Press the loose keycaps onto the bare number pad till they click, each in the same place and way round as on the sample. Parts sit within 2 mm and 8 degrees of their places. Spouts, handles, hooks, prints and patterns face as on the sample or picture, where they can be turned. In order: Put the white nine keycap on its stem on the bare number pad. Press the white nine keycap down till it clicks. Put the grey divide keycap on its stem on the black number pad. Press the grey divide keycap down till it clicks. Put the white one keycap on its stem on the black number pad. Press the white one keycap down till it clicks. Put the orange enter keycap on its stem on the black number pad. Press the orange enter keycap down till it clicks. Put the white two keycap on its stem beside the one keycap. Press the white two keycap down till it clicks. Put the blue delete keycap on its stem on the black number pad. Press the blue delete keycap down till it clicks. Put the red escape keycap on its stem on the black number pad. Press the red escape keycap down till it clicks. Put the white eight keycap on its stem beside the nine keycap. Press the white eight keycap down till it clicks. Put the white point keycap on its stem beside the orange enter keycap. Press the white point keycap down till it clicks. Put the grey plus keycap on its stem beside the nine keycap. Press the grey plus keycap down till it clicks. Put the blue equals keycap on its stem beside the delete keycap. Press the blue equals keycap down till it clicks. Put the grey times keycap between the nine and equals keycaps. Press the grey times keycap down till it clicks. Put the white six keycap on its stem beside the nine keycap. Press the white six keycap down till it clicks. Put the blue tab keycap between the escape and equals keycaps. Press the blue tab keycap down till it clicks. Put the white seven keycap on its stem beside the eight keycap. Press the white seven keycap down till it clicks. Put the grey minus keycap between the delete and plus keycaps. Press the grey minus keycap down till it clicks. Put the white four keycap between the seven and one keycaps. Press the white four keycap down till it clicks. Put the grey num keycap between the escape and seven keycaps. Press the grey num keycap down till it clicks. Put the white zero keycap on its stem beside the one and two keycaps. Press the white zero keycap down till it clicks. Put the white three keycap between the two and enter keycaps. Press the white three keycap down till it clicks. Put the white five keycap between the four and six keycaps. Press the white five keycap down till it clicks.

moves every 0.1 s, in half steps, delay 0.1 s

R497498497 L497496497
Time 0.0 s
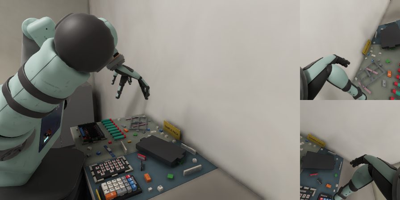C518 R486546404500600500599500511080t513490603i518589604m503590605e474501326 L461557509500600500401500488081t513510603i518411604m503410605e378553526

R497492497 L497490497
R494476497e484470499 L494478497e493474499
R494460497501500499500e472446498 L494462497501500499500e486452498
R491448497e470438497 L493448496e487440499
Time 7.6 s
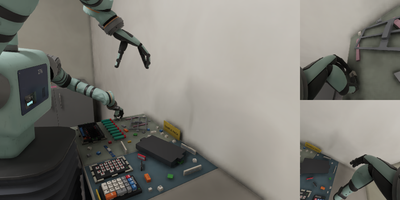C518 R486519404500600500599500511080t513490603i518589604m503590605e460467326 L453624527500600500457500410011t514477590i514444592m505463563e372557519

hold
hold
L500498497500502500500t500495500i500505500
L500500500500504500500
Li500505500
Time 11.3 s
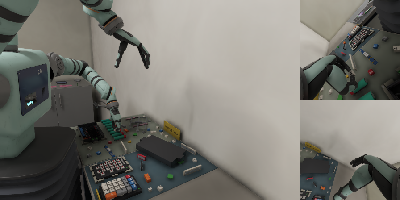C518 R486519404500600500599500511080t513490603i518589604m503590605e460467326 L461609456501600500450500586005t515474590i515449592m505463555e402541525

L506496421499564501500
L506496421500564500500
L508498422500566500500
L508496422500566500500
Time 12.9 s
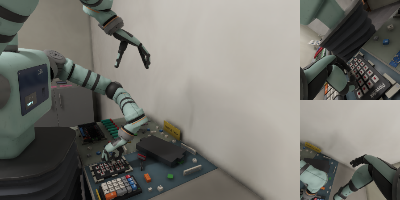C518 R486519403500600500599500511080t513490603i518589604m503590605e460467326 L467616402500600500587500549005t515474590i515449592m505463555e456560474

L499506501
hold
hold
hold
hold
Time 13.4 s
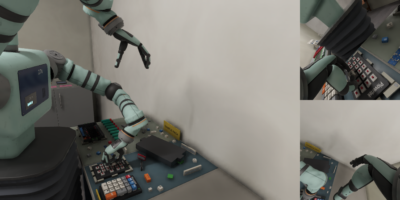C518 R486519403500600500599500511080t513490603i518589604m503590605e460467326 L467617402500600500587500550005t515474590i515449592m505463555e455561474

hold
hold
L497498500
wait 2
L496502499500502500500
L493506499
L494508500
L497510500
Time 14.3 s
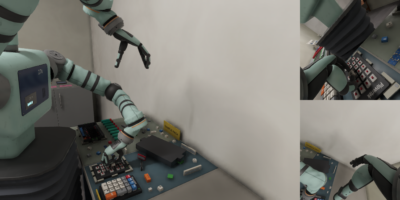C518 R486519403500600500599500511080t513490603i518589604m503590605e460467326 L466618402500600500587500549005t515474590i515449592m505463555e455561474

L499508499
L499504499
hold
hold
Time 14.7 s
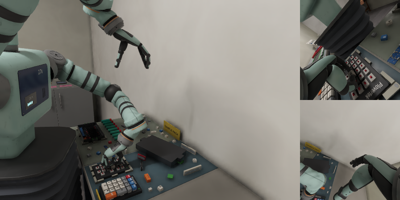C518 R486519403500600500599500511080t513490603i518589604m503590605e460467326 L466620402500600500587500549005t515474590i515449592m505463555e455563473

L497500500503500500500t500497499m500499499
Lt500499500i500501500m500500499
L499498501503500500500t500501500i500499500m500501500
L499496501i500498500m500501501
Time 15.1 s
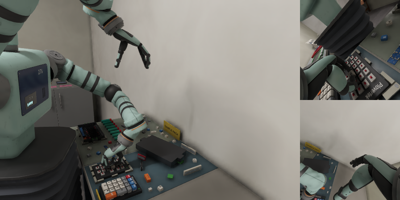C518 R486519403500600500599500511080t513490603i518589604m503590605e460467326 L466620402500600501587500549006t515474590i515449592m505463554e455562473

L499488499t500502500i500497500
L500482500t500503500i500497500
L506484503504500498500t499506500i499494500m500500501
L511490505508500500500i499494500m500500504
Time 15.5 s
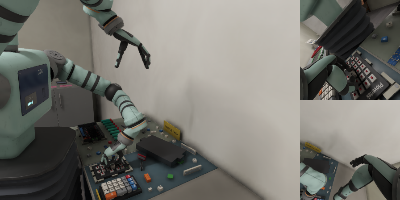C518 R486519403500600500599500511080t513490603i518589604m503590605e460467326 L466618402500600503587499549009t515477590i515446592m505464555e456560473

L517496508516500501500m500500505
L519498509518500501500t500501500m500500505
L513500507513500501500
L506504503507500498500m500499502
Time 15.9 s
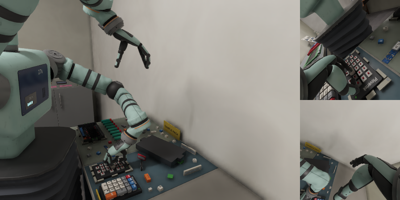C518 R486519403500600500599500511080t513490603i518589604m503590605e460467326 L470617404499599514587494548016t514481590i514441592m505464560e459557469

L501510501
L500516503501502499500
L500522503m500500501
L502524504503500497500i499497503
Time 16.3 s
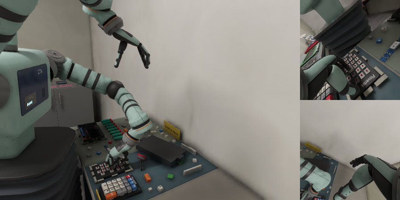C518 R486518403500600500599500511080t513490603i518589604m503590605e460467326 L471619405500599515588493548016t514481590i515442589m505463562e459557468

L503526506
Li498495506
L504524507i498494508
Li497493509
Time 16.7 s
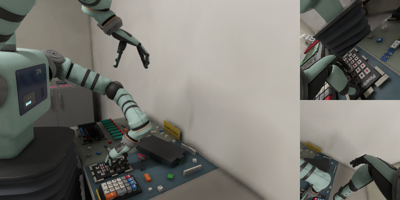C518 R486518403500600500599500511080t513490603i518589604m503590605e460467326 L471620404499599515588493548015t514481590i515444586m505463562e459558467

Li497492510
Li497491511
L504522507t501498500i498495508
L504510507t500498500i498497505
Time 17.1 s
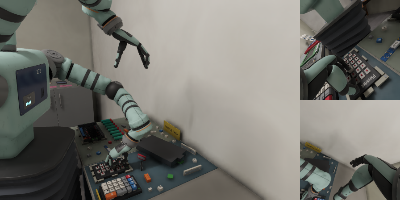C518 R486518403500600500599500511080t513490603i518589604m503590605e460467326 L471619404499599515588494548015t514481590i515443587m505463562e459558467

L503496506t501491498i500504502m500500498
L503472506t501485494i501511497m500500497
L500450506501496496500t502484493i503515494
R493494499500500500500 L498450514500486497500t499505502i499496502m500500502
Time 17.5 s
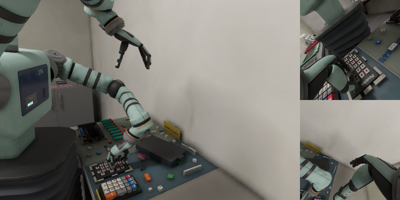C518 R487519403500600500599500511080t513490603i518589604m503590605e460467326 L472615405500599516587492548001t515470587i515449588m505463560e460556468

L499464527499476499500m500500502
R494498500 L504482545497460500500t499512505
L510494562497446500500m500500501
L513498570496438499500
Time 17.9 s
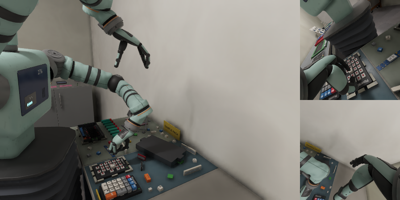C518 R486519403500600500599500511080t513490603i518589604m503590605e460467326 L473609415497599514569492572012t514478590i514443591m505464562e455551484

L513498573496434499500
L512498575496434499500
L511498573497434497500
L511498573498434496500
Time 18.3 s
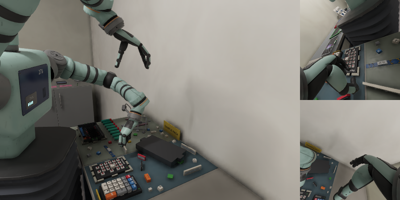C518 R486519404500600500599500511080t513490603i518589604m503590605e460467326 L476609432492599508524494597013t514478591i514442591m505464562e441550504

L512498572498434496500
L512498572498434496500
L512498572498434496500
L512498572498434496500
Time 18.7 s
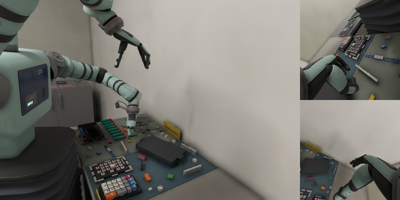C518 R486519404500600500599500511080t513490603i518589604m503590605e460467326 L479609448492600502472496596013t514478591i514442591m505464562e426546516

L511498573498434496500
L511498570500434494500
L511498570503434494500
L511498570503434494500e455486515
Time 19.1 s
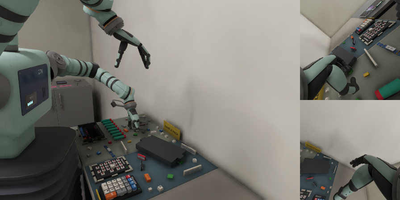C518 R486519404500600500599500511080t513490603i518589604m503590605e460467326 L482609465496600499428498570013t514478591i514442591m505464562e413540523

L511498570501434496500e459496511
L511498570503434497500
L510502568504436496500
L510514559504444496500
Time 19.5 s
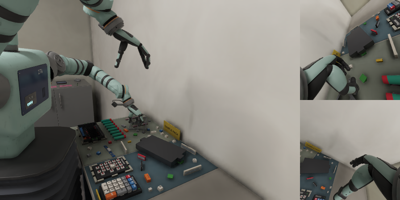C518 R486519404500600500599500511080t513490603i518589604m503590605e460467326 L485609481499600498404499527013t514478591i514442591m505464562e405539525

L508530546503454497500
L504544528504470498500
L502550513503486500500
L500544503
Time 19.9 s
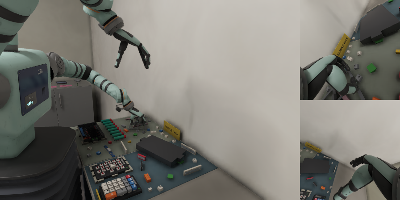C518 R486519404500600500599500511080t513490603i518589604m503590605e460467326 L487619488500600500400500503013t514478591i514442591m505464562e403547523

L499532499
L497518497
L497506497
hold
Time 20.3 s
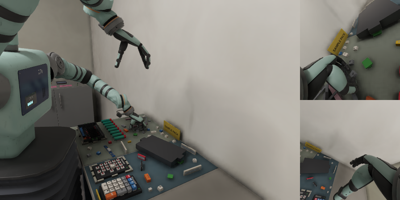C518 R486519404500600500599500511080t513490603i518589604m503590605e460467326 L487624488500600500400500503013t514478591i514442591m505464562e403551522

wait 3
L500498497
L498498496
L498496496
hold
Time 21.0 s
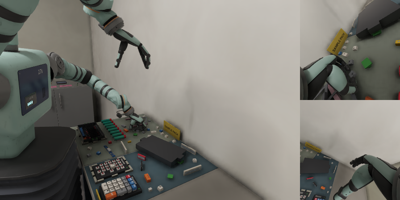C518 R486519404500600500599500511080t513490603i518589604m503590605e460467326 L487624488500600500400500503013t514478591i514442591m505464562e403551522

hold
hold
L497496497500494500500t500495500i500505500
L497496497500492500500
L498496496501494499500
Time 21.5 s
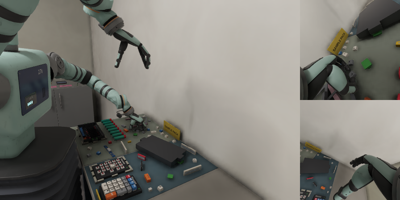C518 R486519404500600500599500511080t513490603i518589604m503590605e460467326 L487624488500600500400500500010t514476591i514444592m505464562e403552522

Li500505500
L499496499t500499500i500505500
Lt500499500i500503500
Lt500501499i500501499m500500499
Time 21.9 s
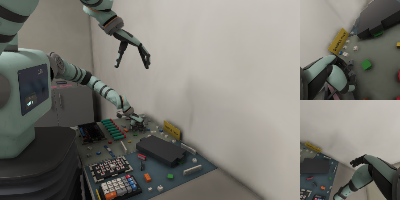C518 R486519404500600500599500511080t513490603i518589604m503590605e460467326 L487624487500600500400500498005t514474591i515449592m505464562e403552521

Lt501498498i501502498m500500497
hold
Lt501496499i501504499m500500497
Lt500497499m500500497
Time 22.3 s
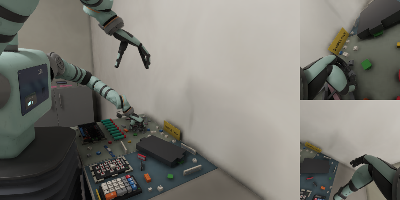C518 R486519404500600500599500511080t513490603i518589604m503590605e460467326 L487624488500600500400500498005t515474590i516449591m505464560e403552522

hold
Lt500496498m500500497
L499494499i500504498
L499482499t500496499m500500498
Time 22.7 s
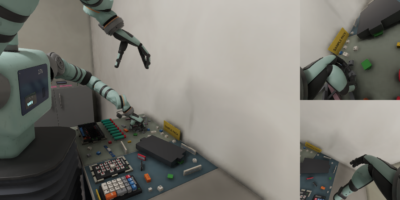C518 R486519404500600500599500511080t513490603i518589604m503590605e460467326 L487624488500600500400500498005t515474590i515450592m505463556e403552522

L497466497
L497446492500504500500
L495436487500510500500m500499499
L492446473499524501500
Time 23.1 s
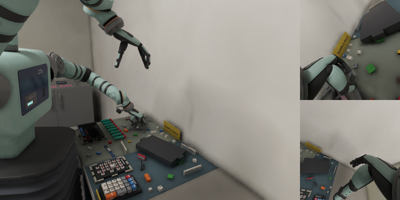C518 R486519404500600500599500511080t513490603i518589604m503590605e460467326 L486614486501600500400501502005t515474591i515450592m505463555e403545524

L490462458499540501500
L486480442500554500500
L484492433500562500500
L482496428500566500500
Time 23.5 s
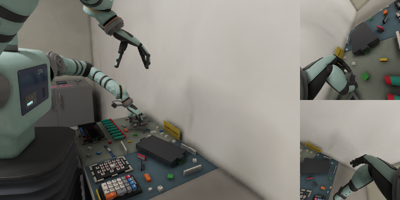C518 R486519404500600500599500511080t513490603i518589604m503590605e460467326 L484609475500600500408500539005t514474591i515450592m505463554e406540524

L481496427499568501500
L481498427499570501500
L482498426500570500500
L482498426499568501500
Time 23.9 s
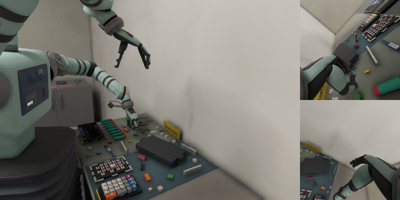C518 R486519404500600500599500511080t513490603i518589604m503590605e460467326 L480609461501600501435500576005t514474591i515450592m505462554e412539523

L482496426499568501500
L481496427500568500500
L481498427500568500500
L482498428500568500500
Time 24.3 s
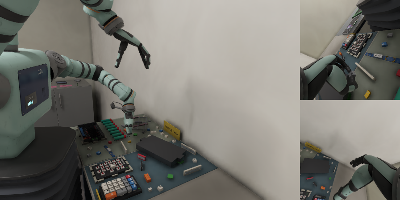C518 R486519404500600500599500511080t513490603i518589604m503590605e460467326 L476609443501600500489500599005t514474591i515450592m505462554e426546516

L484496427501568501500
L481496427501568501500
L482496428500568500500
L482496428500566500500
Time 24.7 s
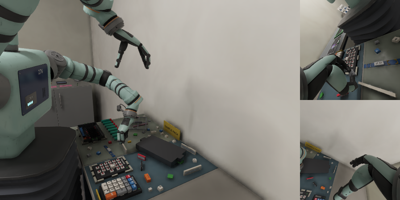C518 R486519403500600500599500511080t513490603i518589604m503590605e460467326 L472609427500600500541500591005t514474591i515450592m505462554e441551504

L482498428500566500500
L482498431500564500500
L483502437500558500500
L487512452501544501500
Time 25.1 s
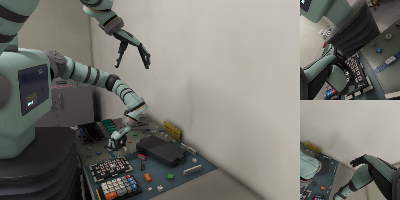C518 R486519403500600500599500511080t513490603i518589604m503590605e460467326 L469609412500600500579500561005t514474591i515450592m505462554e454553486

L492522468500528500500
L494526483500514500500
L496524496
L497514500
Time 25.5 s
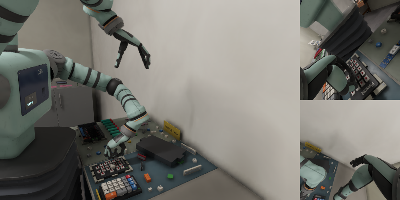C518 R486519403500600500599500511080t513490603i518589604m503590605e460467326 L468615408499600500587500549005t514474591i515450592m505462554e456557479

L499506501500500497500
hold
L499498499500500500500
hold
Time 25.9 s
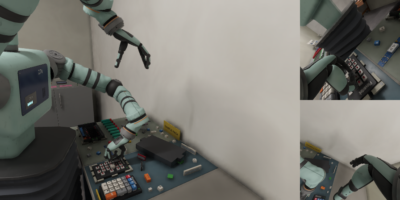C518 R486519403500600500599500511080t513490603i518589604m503590605e460467326 L468616408500600500587500549005t514474591i515450592m505462554e456557479

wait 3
L499496501
L497498503
hold
hold
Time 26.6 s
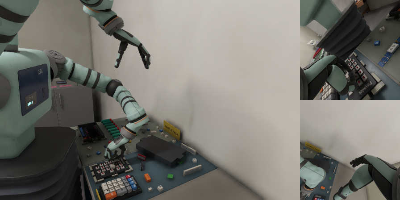C518 R486519403500600500599500511080t513490603i518589604m503590605e460467326 L468616408500600500587500549005t514474591i515450592m505462554e455557479

hold
L499500499500508500500
L499504499500516500500
L499508499
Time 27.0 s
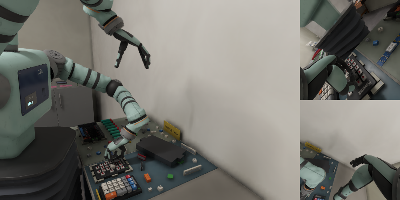C518 R486519403500600500599500511080t513490603i518589604m503590605e460467326 L468617408500600500589500546005t514474591i515450592m505462554e456557478

L499508499500504500500
L497506500
L497502500
L497500500
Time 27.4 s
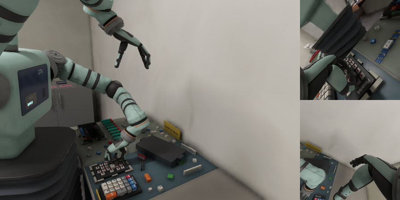C518 R486519403500600500599500511080t513490603i518589604m503590605e460467326 L468619408500600500591500542005t515474591i515450592m505462554e456558476

hold
hold
L499498499503500500500t501497499i501503499
L499498499504500498500t500499500i500501500
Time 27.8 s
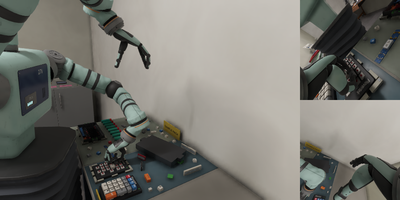C518 R486519403500600500599500511080t513490603i518589604m503590605e460467326 L468619408500600501591500542005t515474591i515450592m505462554e456558476

Lt500501500i500499500
L497496500t500502500
L497490500t500502500i500498500
L500484500t500503500i500497500
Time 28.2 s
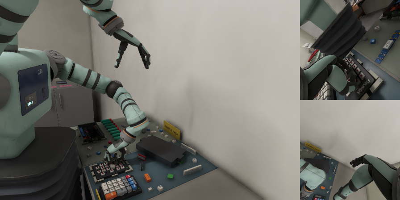C518 R486519403500600500599500511080t513490603i518589604m503590605e460467326 L468619408500600502591499542007t515475591i515449592m505462554e456558476

L506486503506500500500t499506501i499493500m500500501
L511494505508500500500t499505500i499493500m500501504
L519496507514500500500m500500505
L521496509520500499500m500500505
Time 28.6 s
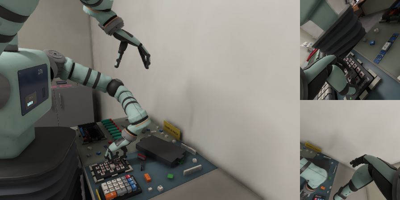C518 R486519403500600500599500511080t513490603i518589604m503590605e460467326 L471617409500600509591496542016t514481591i514441592m505463558e459555474

L514500508514500500500m500500504
L506504503507500498500
L501510501m500500502
L501514501i500499500m500500501
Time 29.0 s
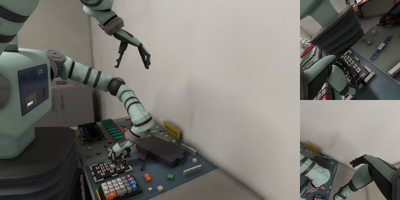C518 R486519403500600500599500511080t513490603i518589604m503590605e460467326 L473618411501599516591493542017t514481591i514441591m505463562e460554471

L501520501501500499500
L503524503503500497500i499499502
L504524504
L506524505i498498506
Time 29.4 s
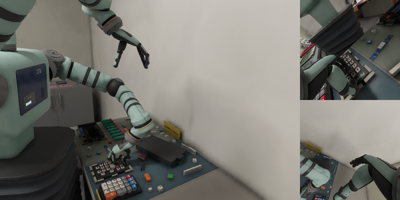C518 R485518403500600500599500511080t513490603i518589604m503590605e460467326 L472619410500599516591493541016t514481591i515442587m505463562e460554470

L506524505501500496500
R504498501 Li497497508
Li497496509
hold
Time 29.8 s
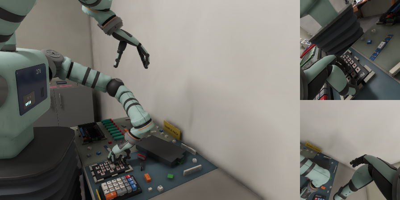C518 R486518403500600500599500511080t513490603i518589604m503590605e460467326 L472619410500599515591493541016t514481591i515442587m505463562e460555470

L506522505t501498500i498497507
L506510505t501497499i499498504
L506492505t501492498i500503502m500500498
L506462505t501488496i501509499m500500497
